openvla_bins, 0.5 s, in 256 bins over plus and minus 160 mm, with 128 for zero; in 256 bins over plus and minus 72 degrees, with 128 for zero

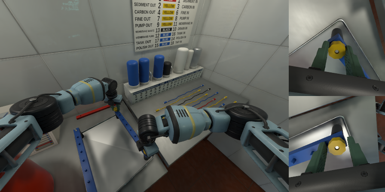R 11 271 477, 0 76 64, 46 57 -68, 41. L -204 94 690, 0 77 63, 98 11 -14, 30. Base. Head 0 40. Camera 614, 0 -77 -64

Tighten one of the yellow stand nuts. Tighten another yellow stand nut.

128 127 129 128 48 61 94 128 128 128 128 128 128 94 128 128 128 128 128
